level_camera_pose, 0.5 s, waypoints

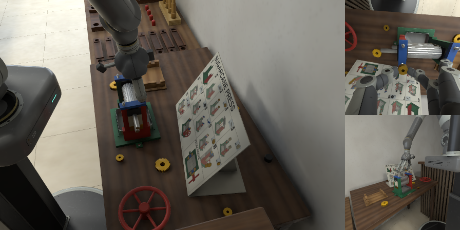R -104 615 678, 9 99 6, -26 -4 97, 19, tips 0 -22 174, 30 103 173, 0 21 177, -30 103 173. Base. Camera 845, 0 73 69, 100 0 0
R474654420509599506474496597019t500500500i500500500m500500500r500500500 B500500500

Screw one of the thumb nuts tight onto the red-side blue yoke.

R474653420509599506474496597005t500526488i500506496m500460479r500506496
